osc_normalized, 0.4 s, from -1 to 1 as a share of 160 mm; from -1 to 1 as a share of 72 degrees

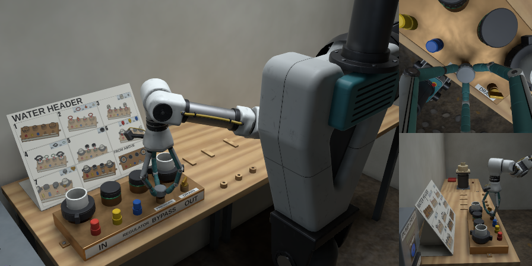R 520 -39 89, 0 0 -100, 19 -98 0, 32, tips 0 -22 199, 19 11 199, -19 12 199. Base. Camera -284 510 787, 67 -58 -47, -65 -76 1

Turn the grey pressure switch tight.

[0.003, 0.002, -0.009, 0.001, 0.001, 0.416, 0.57, 0.000, -0.035, 0.004, 0.045, 0.023, 0.009, -0.038, 0.026, 0.008, 0.000, 0.000, 0.000]
